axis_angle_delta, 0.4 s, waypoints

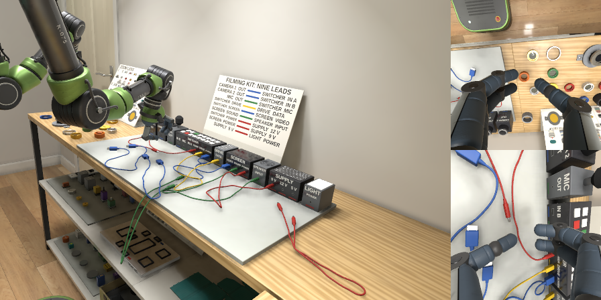R 554 16 83, 46 23 -85, 88 2 48, 22, tips 0 -20 130, 12 19 131, -12 19 131. L 372 371 231, 0 0 -100, 18 98 0, 24, tips 0 21 146, 12 -19 147, -12 -20 147. Base. Camera -102 -966 447, 68 66 -33, 71 -70 7

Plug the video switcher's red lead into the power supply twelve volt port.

right position: -0.5 1.4 -1.3; rotation: 0.02 0.60 -0.80 21.0; gripper: 2.2; thumb: 0.0 0.0 0.0; index: 0.0 0.0 0.0; middle: 0.0 0.0 0.0
left position: 0.0 0.0 0.0; gripper: 2.4; thumb: 0.0 0.0 0.0; index: 0.0 0.0 -0.1; middle: 0.0 0.0 0.0
base: 0.0 0.0 0.0
